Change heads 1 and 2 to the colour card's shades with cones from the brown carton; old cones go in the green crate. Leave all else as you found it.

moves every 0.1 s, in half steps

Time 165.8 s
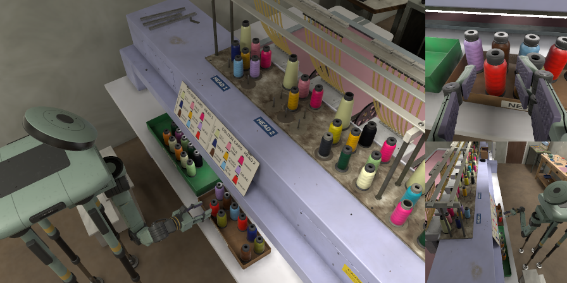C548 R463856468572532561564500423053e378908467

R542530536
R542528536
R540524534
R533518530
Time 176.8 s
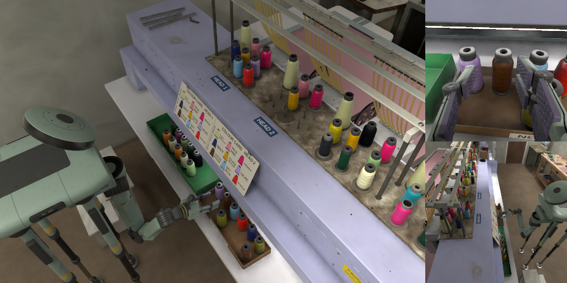C548 R472854478577532555558500418054e378908469

hold
hold
R511508506500506500500
R527516513500512500500
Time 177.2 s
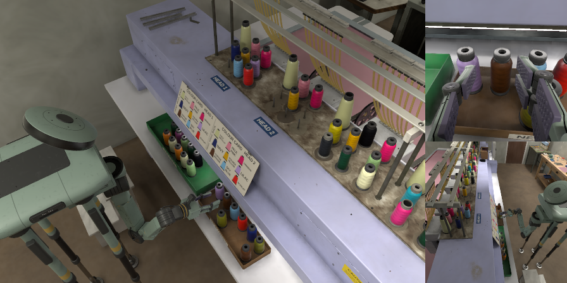C548 R473854478579533552556500417054e378908470

R543524521500516500500
R553530526500520500500
R554528523500518500500
R550524522500512500500
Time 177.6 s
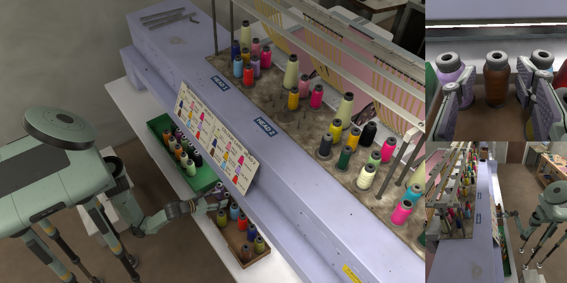C548 R484860483584533542545500411054e377909477

R541518520
R532512514502504500466
R518506506
R505502503
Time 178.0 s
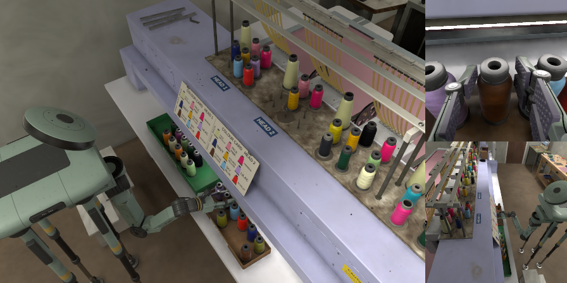C548 R491863486586533540542501409046e378909477

hold
hold
hold
R498498498
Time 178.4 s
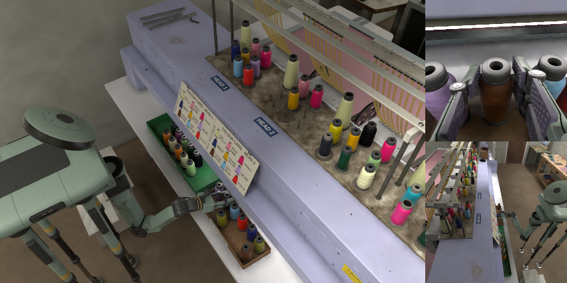C548 R491863487586532540542500409042e377909477

R488488492
R477470487498498500500
R465442479498494500500
R455420473500490500500
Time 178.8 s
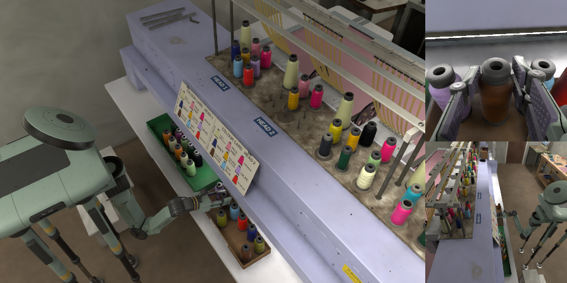C548 R486856484585533541543500410042e380908472

R453408471500484500500e547468386
R455406473500482500500e547456375
R467426479500486500500e537460404
R479454486e521474446
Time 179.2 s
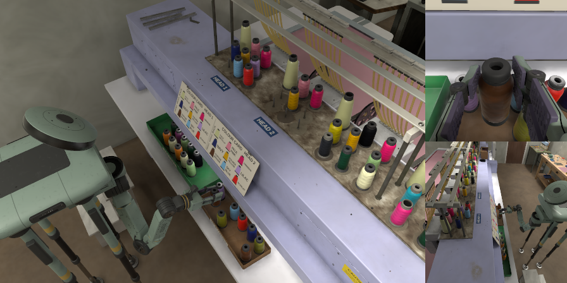C548 R477838478581533549552500415042e389900449

R490478494e507488476
hold
hold
hold
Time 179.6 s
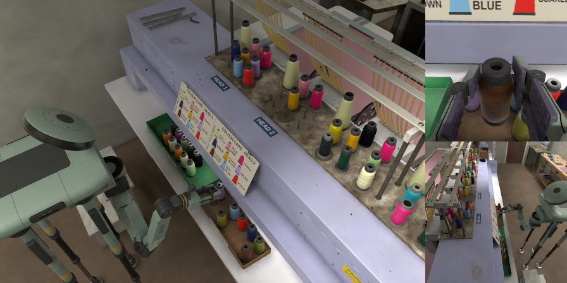C548 R475835477580533550553500415042e390898446

R497492507500494500500
R493482516500488500500
R484462538500482500500
R474440561500476500500
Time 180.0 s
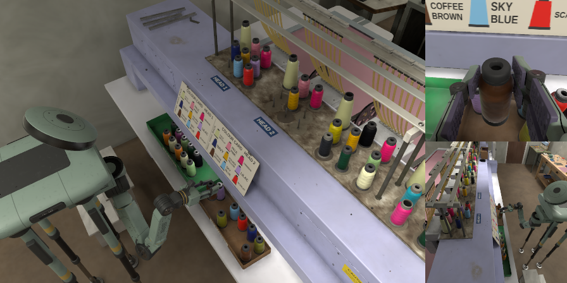C548 R473829483575533558561500421042e394895442

R469426574500474500500
R468418579502476500500
R470418580502482500500
R470416580502486498500
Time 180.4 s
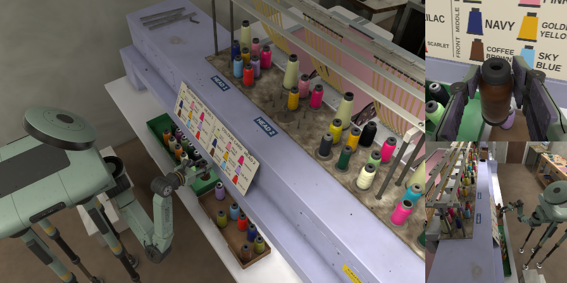C548 R466812500565533569573500431042e410878430

R474414577
R478412578502500500500
R481412576
R482408578
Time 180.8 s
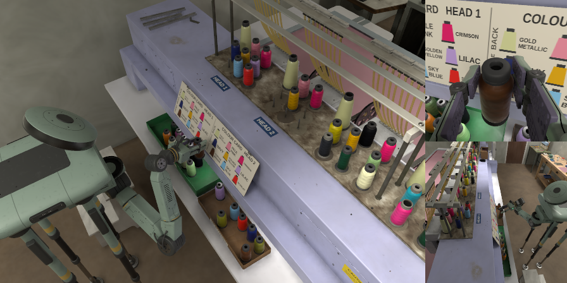C548 R461792517564533569573500432042e429852427

R483406575
R487406574502502498500
R491404572502506498500
R493404571502508498500
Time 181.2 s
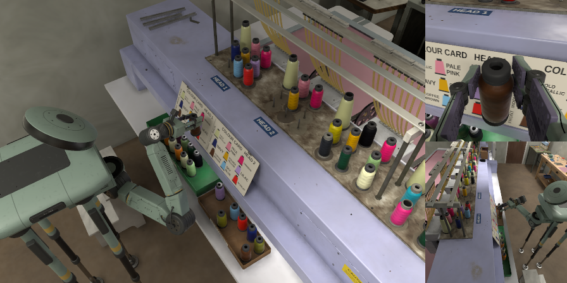C548 R459772533566533567571500430042e443821434

R495406571502508498500
R498406574500508500500
R502410577500508500500
R509418582502508498500e502406577
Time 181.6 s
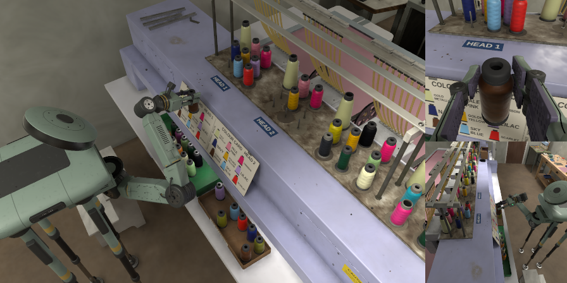C548 R459751550570534563567500426042e446793448

R519424590502508498500
R528436594502508498500
R537446596502510498500
R544454599502510498500e500466606
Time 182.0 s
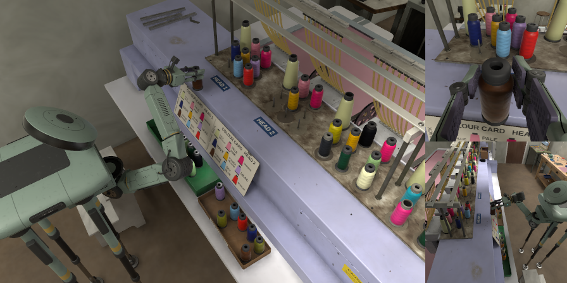C548 R465737571575533558561500421042e444775467

R552466601502508498500e513498626
R559480602502508498500e511514629
R563486603502508498500e499510621
R562492599502508498500e484500598
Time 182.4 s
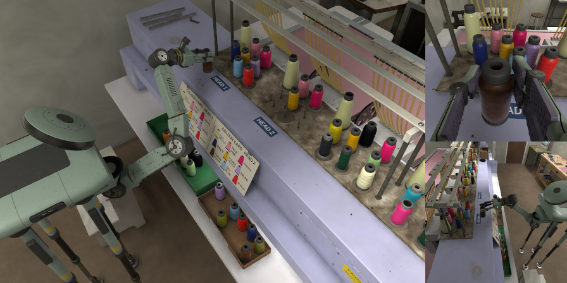C548 R477732594578533553557500418042e445775495

R568494590502506498500e480502590
R572498577502504498500e484512585
R575504564e485510571
R575508555500502498500
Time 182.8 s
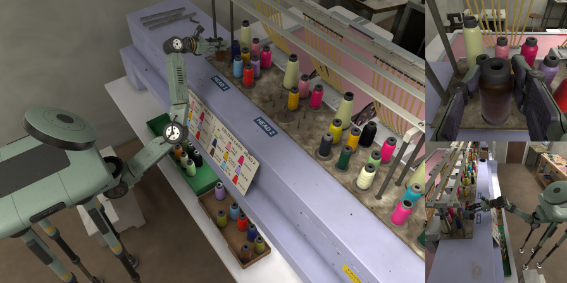C548 R493732610579533551554500416042e439775513

R560508540
R543506528
R526506515
hold
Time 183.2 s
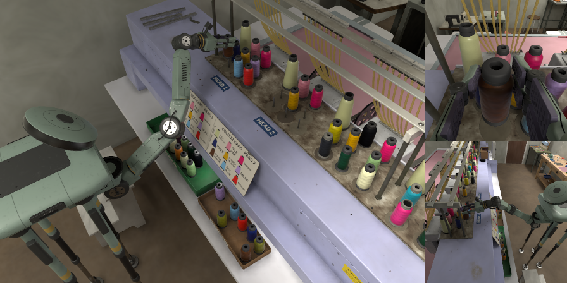C548 R500732615580532551554500416042e436774520

hold
hold
hold
hold
R500518500
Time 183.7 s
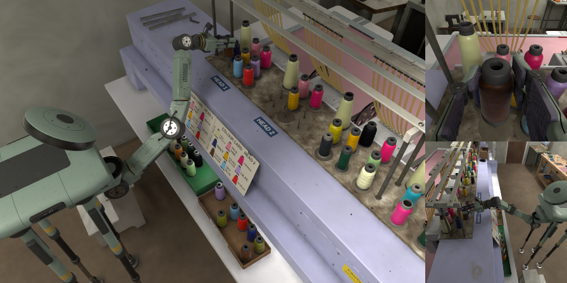C548 R500732615580532551554500416042e436775520

R500536500
R502550500
R502556500
R502550500
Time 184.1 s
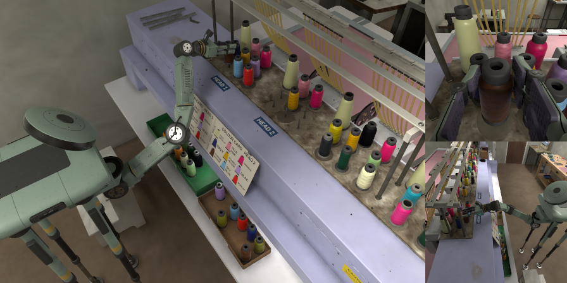C548 R500742615580532551553500416042e442781516

R500540500
R500530500
R500520500500500502515
R500510500
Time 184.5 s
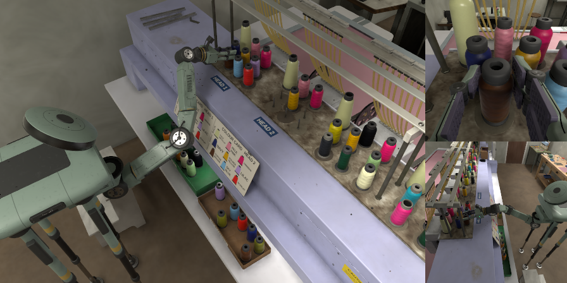C548 R500749615580532551554500416042e445786513

hold
hold
hold
hold
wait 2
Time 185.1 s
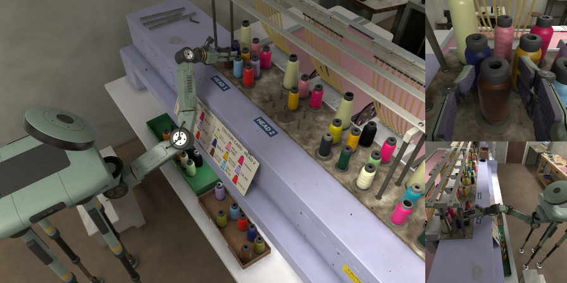C548 R500750615580533551554500416057e445786513

R486492491
R469484480
R452474467
R441470455500498500507
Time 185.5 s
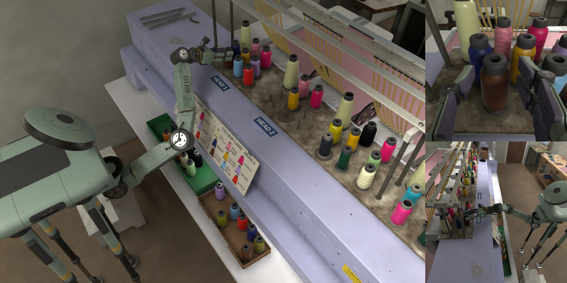C548 R494746611580532551554500416057e445784510

R437480434500494500500e516502450
R439494417500492500500e525516433
R443504406500490500500e526526423
R444508400498488500500
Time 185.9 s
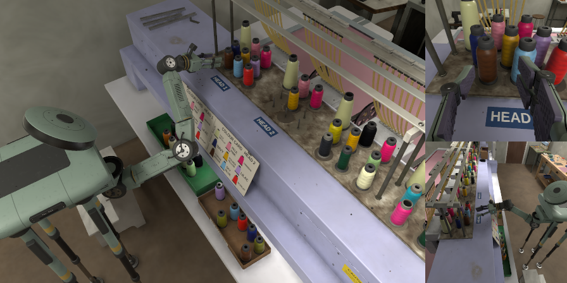C548 R480744594577531556559500419057e450787496

R445514397498488500500
R447518395500486500500
R451526398500486502500
R456534399498486502500e510554430
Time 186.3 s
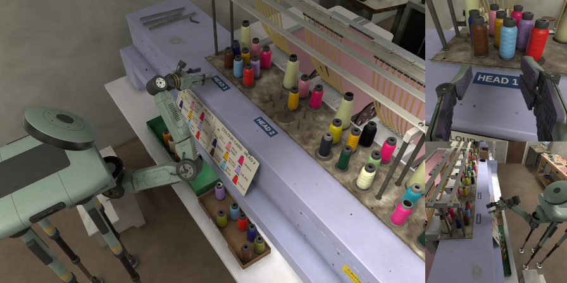C548 R469747571571530563566500425064e454795478

R460546398498486500500e500554404
R467558403500486500500e492562395
R476570405500484500500
R483578414498484500500
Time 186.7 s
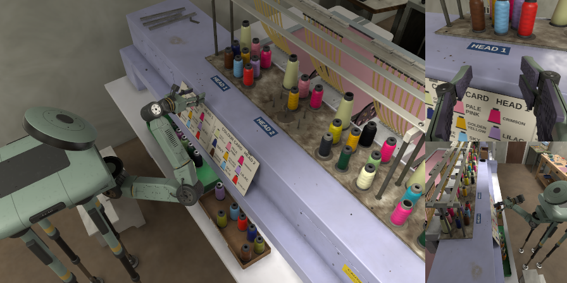C548 R461759550564529571574500433064e453811458

R491588420498486502500
R496592425500486502500
R501598428500486500500
R502600434500486500500e444642469
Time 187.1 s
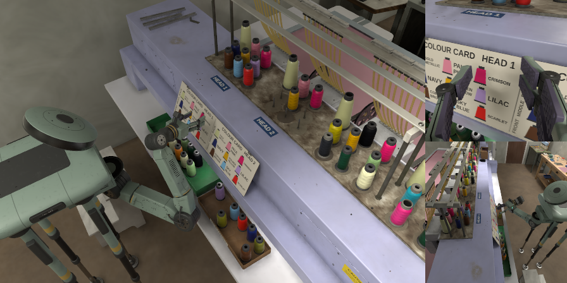C548 R460779533557528577581500441064e446839445

R504602434500488502500e432644480
R505602436500490502500e422638488
R507600437500490500500e412628500
R509598439498492500500
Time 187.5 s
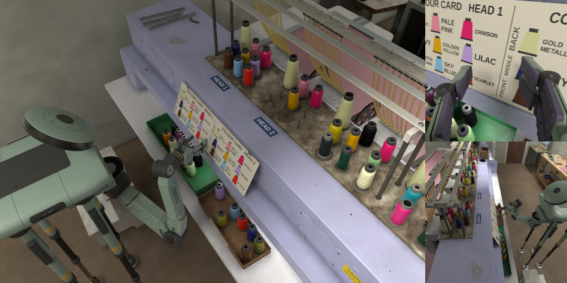C548 R461801519550527582585500448064e429871442

R514600440
R518602441500502500500
R521602444500506500500
R521604444500512500500
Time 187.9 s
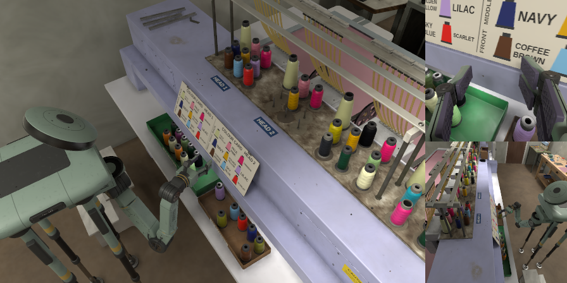C548 R464823506551526582585500447064e407893450

R518604443498516500500
R514598444498518500500
R510594443500520500500
R505586446500520502500
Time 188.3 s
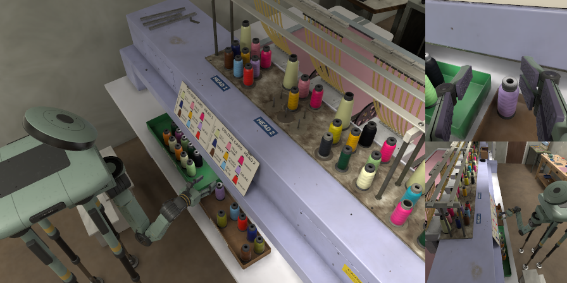C548 R467845493561525575577500437064e385906466

R503566456498516502500
R502544471498510500500
R501522485498506500500
hold
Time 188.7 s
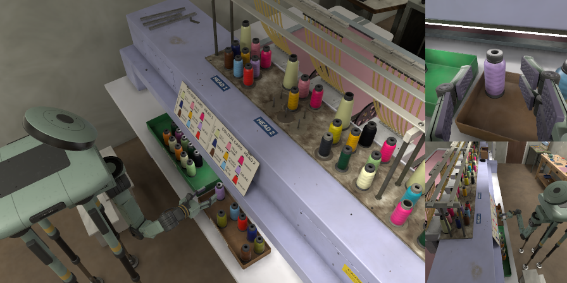C548 R468855486567525569572500430064e377909475

hold
hold
hold
hold
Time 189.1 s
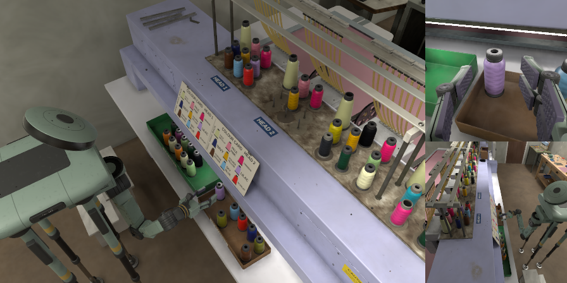C548 R468855486568526569572500430064e377909475

R500498500
hold
hold
hold
R508506510
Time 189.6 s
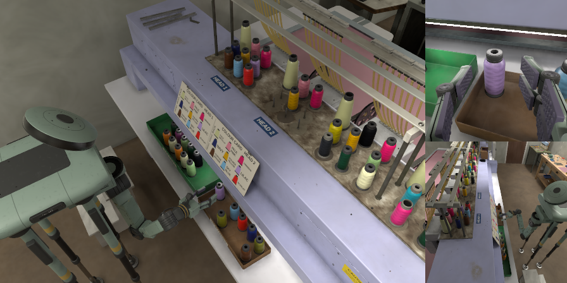C548 R468855486568526569572500430064e377909474

R522514524
R532522536
R540526543500500500495
R542524544
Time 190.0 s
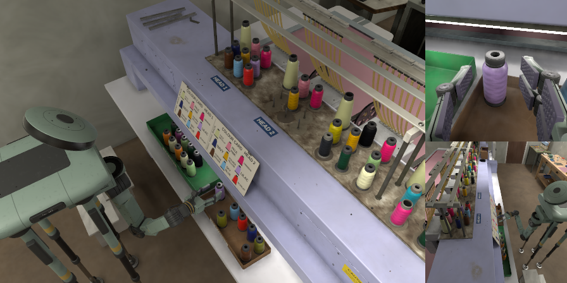C548 R474859494567526569572500431064e377909477

R537520539
R531516532
R524510526500502500461
R513506514
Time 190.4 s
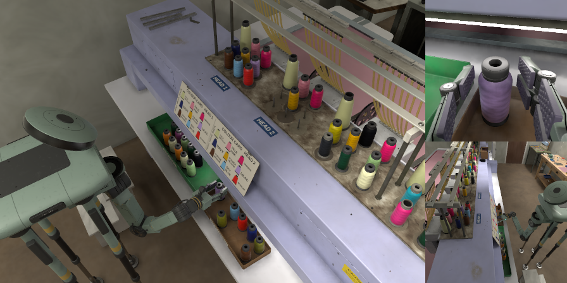C548 R481863501567526569572500430056e377909478

hold
R500500500
hold
hold
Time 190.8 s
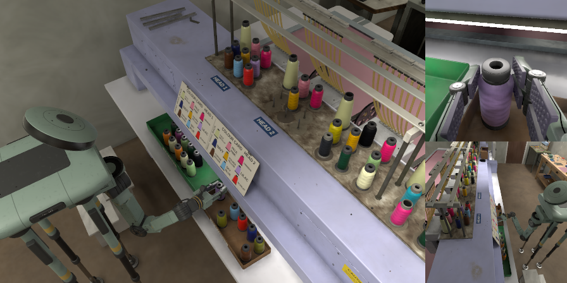C548 R482863502568526569571500430042e377909478

R498498498
R488486492
R477470487
R465444479500498500500
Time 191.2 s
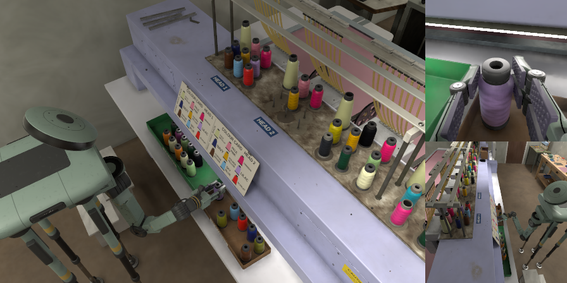C548 R479860500568526569571500430042e378909478

R457424472500496500500
R452410469500494500500
R453408473500492500500e556474418
R465428479
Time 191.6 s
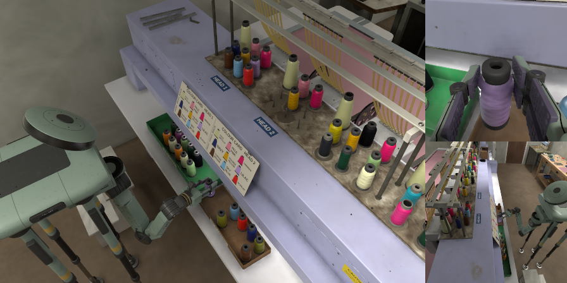C548 R469842494565526571574500432042e388905464

R477450487
R489474494502498500500
R498492498
hold
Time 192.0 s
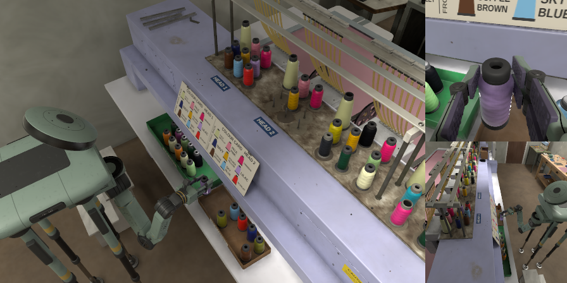C548 R466835492564526572575500433042e392902458

hold
R504480499
R510456498
R517426494502504498500
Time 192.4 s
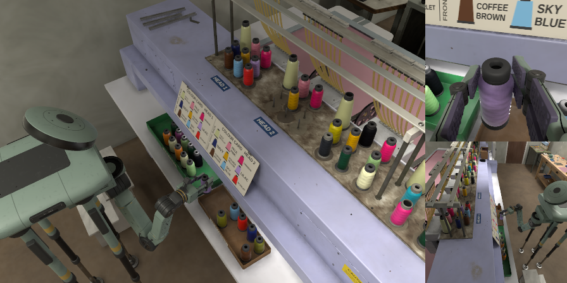C548 R467831492564526572575500433042e397899454

R525402493503506497500
R529386494503506497500
R534380495503508495500
R534380497503508495500
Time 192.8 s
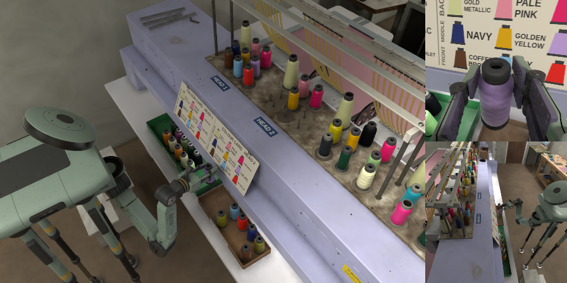C548 R474807490568524569571500430042e415881438

R536382498503508497500
R538382498503510497500
R538380498503510495500
R541382499503510495500
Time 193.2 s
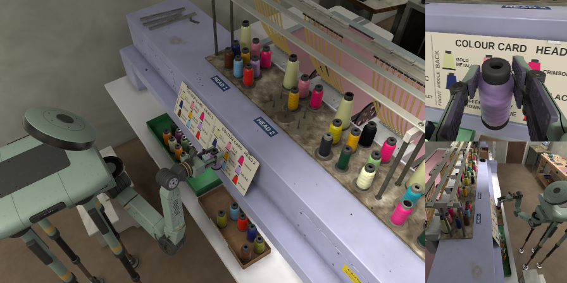C548 R482781490572522565567500426042e430855430

R543386501503512495500
R550386504503512495500
R557392508503514495500
R568398514503514495500
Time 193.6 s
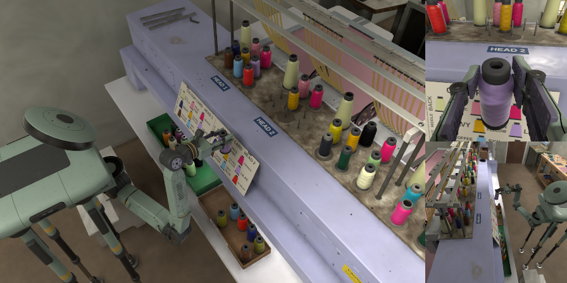C548 R493756491578520559561500420042e439831430

R578410518505516495500e529418533
R589424526505516495500
R601436532503516493500
R608454534501516494500
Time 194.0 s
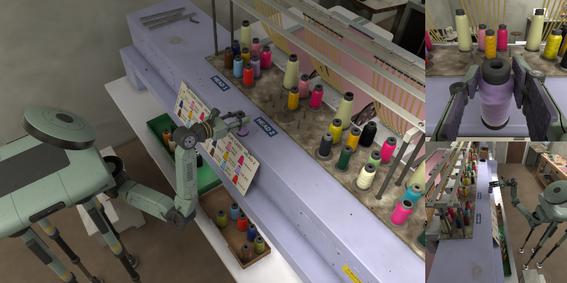C548 R512738497584516551552500414042e445813438

R613466539503518495500e524458556
R616478543503518495500e526464566
R612488544501514496500
R607494540501510496500
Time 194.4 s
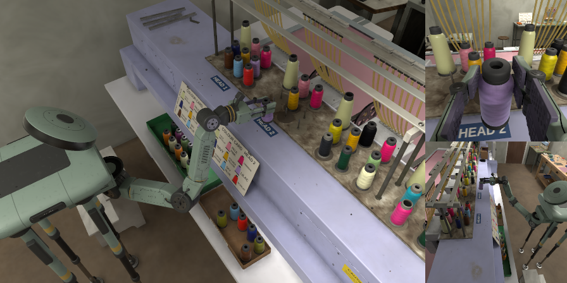C548 R536732506590514542542500409042e450803451

R603500539501508496500
R594504537
R588506536500504498500
R585506533
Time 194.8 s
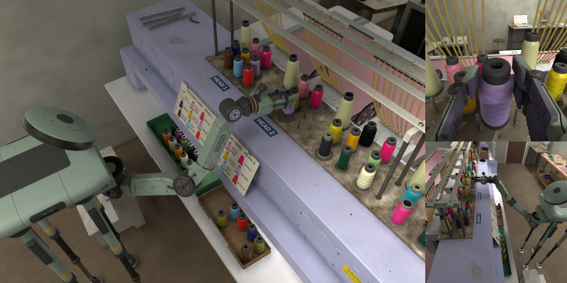C548 R556731514591513538539500408042e452795464

R585508533
R569508528
R550506522
R527506511
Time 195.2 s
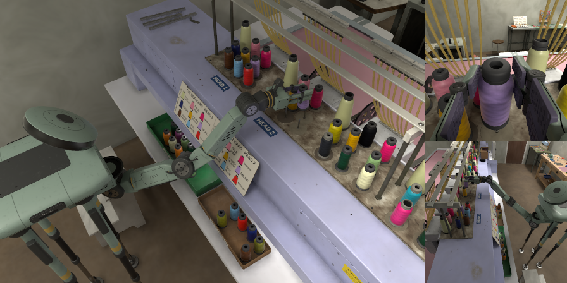C548 R571732521592512538538500408042e450785479

hold
hold
hold
R502502500
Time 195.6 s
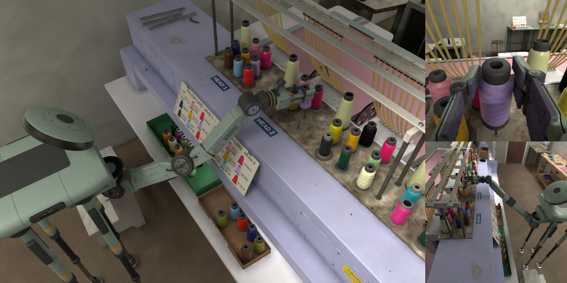C548 R572732521592512538538500407042e450784480

hold
R502510502500500502500
R505526503499500506500
R509542502496500509500
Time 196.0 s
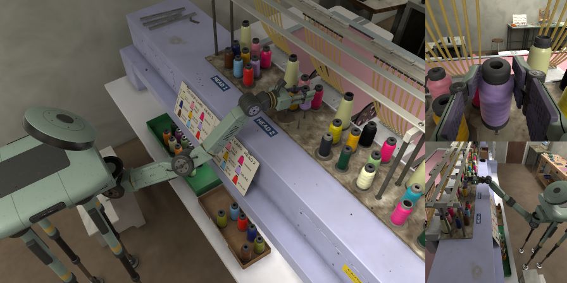C548 R573735521592514538538500407042e450785480

R511552504494500511500
R509552504494500511500
R507544505496498511500
R506536501498500509500
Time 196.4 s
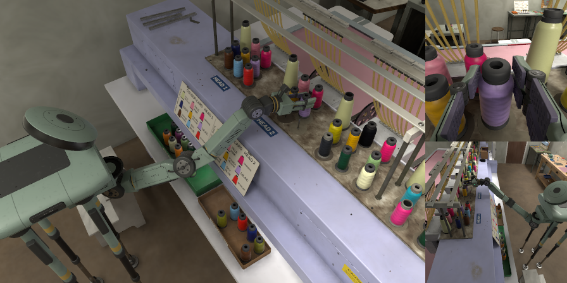C548 R575746522590523537538500408042e451788480

R504526501497500507500
R502514502498500502515
hold
hold
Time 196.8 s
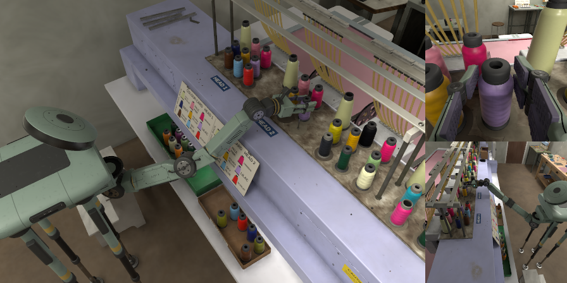C548 R576749522589525537538500408050e452789480

R500500498
R500502500
hold
R500500500
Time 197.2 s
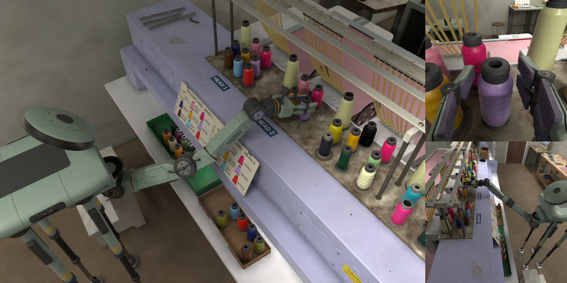C548 R576749522589525537538500408057e452789480

hold
hold
R484494493
R464486485e507526468
R444478475
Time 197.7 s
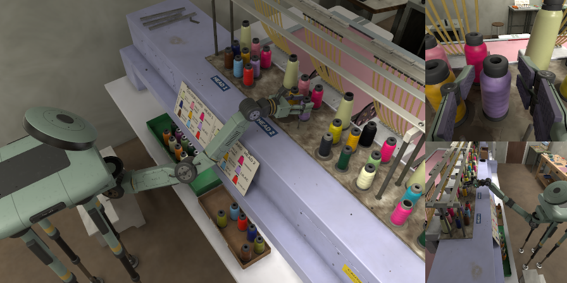C548 R570747520590525537538500408057e453792476

R429476466498500502497
R420484450
R412494433
R411502421
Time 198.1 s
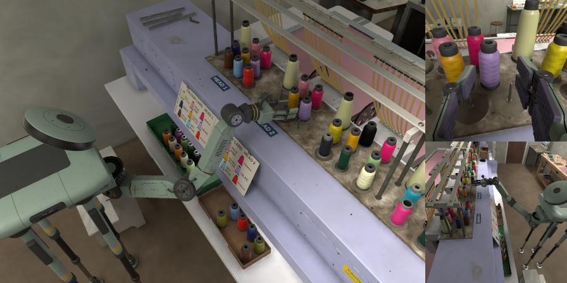C548 R552744508590526536538500407054e452800460

R411506419e483542422
R411508421499500504500e479538431
R413510420e476532434
R411514417e468536429
